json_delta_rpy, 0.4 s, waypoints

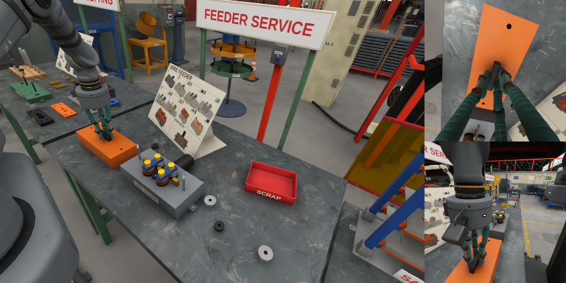R 383 465 893, 1 0 -100, 39 92 1, 25. Base. Camera 178 -286 1385, 60 53 -60, 70 -71 7

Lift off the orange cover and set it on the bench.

{"arm": {"position": {"x": 0.4, "y": -0.7, "z": 0.2}, "rotation": {"roll": 0.1, "pitch": 0.0, "yaw": 0.0}, "grip": 0.35}, "base": {"forward": 0.0, "left": -0.1, "turn_left": 0.0}}
